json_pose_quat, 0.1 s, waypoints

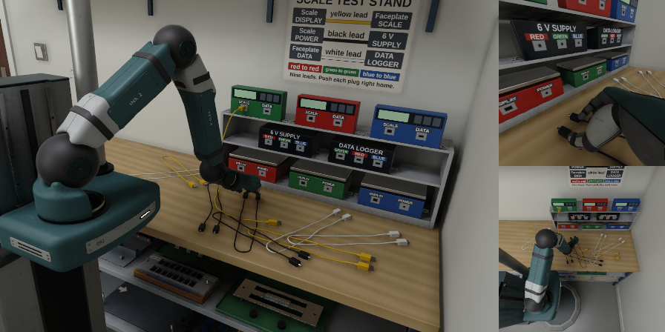R 210 555 45, -33 61 -72, 88 48 0, 17, tips 15 25 124, 15 70 126, 6 43 74. Base. Camera 664 -472 584, -37 85 -37, 91 42 5
{"arm": {"position": [0.210, 0.555, 0.045], "rotation": [0.322, -0.473, -0.797, -0.194], "gripper": 0.017, "thumb": [0.015, 0.025, 0.124], "index": [0.015, 0.070, 0.126], "middle": [0.006, 0.043, 0.074]}, "base": [0.000, 0.000, 0.000]}

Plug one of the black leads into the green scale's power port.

{"arm": {"position": [0.196, 0.557, 0.035], "rotation": [0.325, -0.464, -0.802, -0.191], "gripper": 0.016, "index": [0.015, 0.070, 0.125]}, "base": [0.001, 0.000, 0.000]}
